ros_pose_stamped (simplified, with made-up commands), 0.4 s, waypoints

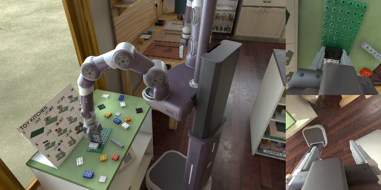R 262 -398 305, 0 0 -100, 0 -100 0, 94. L 343 416 34, 0 0 -100, -87 -49 0, 46. Base. Camera -430 780 945, 56 -57 -60, -74 -67 -5
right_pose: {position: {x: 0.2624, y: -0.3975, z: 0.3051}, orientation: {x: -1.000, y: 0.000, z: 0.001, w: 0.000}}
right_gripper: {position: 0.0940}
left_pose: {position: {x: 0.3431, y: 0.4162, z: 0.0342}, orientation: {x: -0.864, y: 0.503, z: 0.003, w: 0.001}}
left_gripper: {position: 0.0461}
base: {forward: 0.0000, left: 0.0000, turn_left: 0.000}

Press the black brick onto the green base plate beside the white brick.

right_pose: {position: {x: 0.2620, y: -0.3978, z: 0.3051}, orientation: {x: -1.000, y: 0.000, z: 0.001, w: 0.001}}
left_pose: {position: {x: 0.3425, y: 0.4165, z: 0.0183}, orientation: {x: -0.864, y: 0.503, z: 0.003, w: 0.002}}
left_gripper: {position: 0.0362}
base: {forward: 0.0000, left: -0.0001, turn_left: 0.000}
